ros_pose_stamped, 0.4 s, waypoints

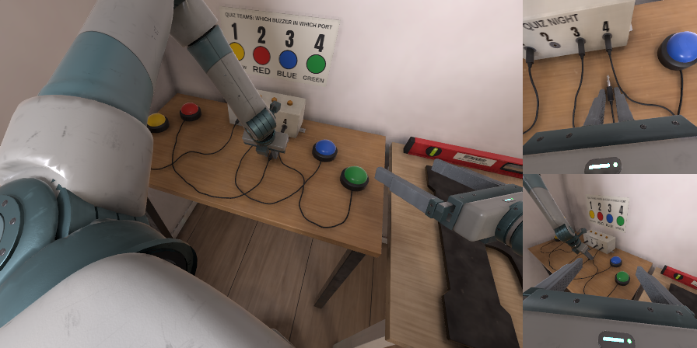R 537 26 281, 49 78 -39, 81 -57 -12, 128. L 609 418 19, 44 17 -88, 35 -94 0, 22. Base. Camera 115 51 641, 49 41 -77, 64 -77 0
right_pose: {position: {x: 0.5371, y: 0.0261, z: 0.2812}, orientation: {x: -0.755, y: -0.355, z: -0.463, w: 0.300}}
right_gripper: {position: 0.1280}
left_pose: {position: {x: 0.6094, y: 0.4179, z: 0.0188}, orientation: {x: -0.954, y: -0.174, z: -0.239, w: 0.044}}
left_gripper: {position: 0.0215}
base: {forward: 0.0000, left: 0.0000, turn_left: 0.000}

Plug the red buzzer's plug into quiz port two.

right_pose: {position: {x: 0.5372, y: 0.0262, z: 0.2813}, orientation: {x: -0.754, y: -0.355, z: -0.463, w: 0.300}}
left_pose: {position: {x: 0.6074, y: 0.4238, z: 0.0295}, orientation: {x: -0.955, y: -0.171, z: -0.239, w: 0.042}}
left_gripper: {position: 0.0000}
base: {forward: 0.0001, left: 0.0004, turn_left: 0.000}
